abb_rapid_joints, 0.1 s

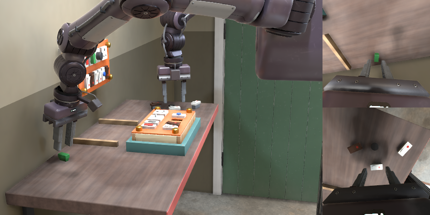R joints 111 52 -127 114 -67 4 36, 430 -245 55, 0 0 -100, -92 -39 0, 54. L joints 103 35 -125 79 -52 9 119, 619 223 49, 23 -7 -97, 32 95 0, 29. Torso joints 750. Base. Camera 98 1119 432, 26 -92 -28, -96 -26 -3
T_ROB_R: MoveAbsJ [111.2,51.7,-126.8,113.5,-66.7,4.2,35.7], vmax, fine, tool0;
T_ROB_R: g_MoveTo 54.2;
T_ROB_L: MoveAbsJ [102.9,34.7,-124.7,79.4,-52.3,8.6,118.9], vmax, fine, tool0;
T_ROB_L: g_MoveTo 29.2;
Set_torso [749.6];
Set_base [0.0,0.0,0.0];

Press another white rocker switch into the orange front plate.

T_ROB_R: MoveAbsJ [110.5,51.7,-127.1,113.4,-66.1,3.5,35.6], vmax, fine, tool0;
